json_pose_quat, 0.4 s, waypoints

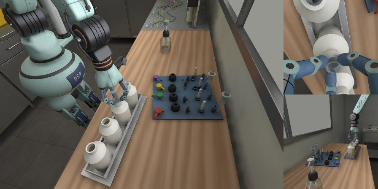R 423 -190 159, 4 -4 -100, 65 -76 6, 19, tips 0 -14 145, 17 10 146, -16 9 146. Base. Camera 642 -504 556, -23 64 -73, 97 23 -10
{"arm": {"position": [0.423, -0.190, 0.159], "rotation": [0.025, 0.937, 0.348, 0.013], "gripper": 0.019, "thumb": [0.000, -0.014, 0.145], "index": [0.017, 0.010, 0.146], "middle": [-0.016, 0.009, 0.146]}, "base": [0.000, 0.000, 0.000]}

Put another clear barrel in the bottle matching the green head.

{"arm": {"position": [0.423, -0.190, 0.162], "gripper": 0.029, "thumb": [0.000, -0.020, 0.145], "index": [0.022, 0.013, 0.146], "middle": [-0.021, 0.013, 0.146]}}
